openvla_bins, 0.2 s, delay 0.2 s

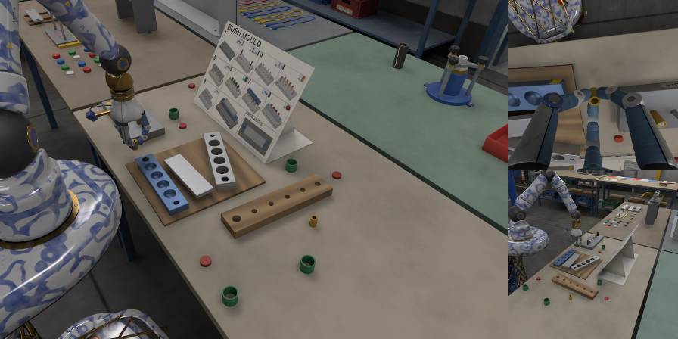R -348 -79 1097, -3 75 66, -1 -66 75, 12, tips 0 -12 145, 13 6 146, -14 7 146. Base. Camera 707, 3 -76 -64

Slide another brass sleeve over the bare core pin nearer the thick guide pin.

119 99 140 127 124 124 0 128 128 128 128 128 128 128 128 128 128 128 128
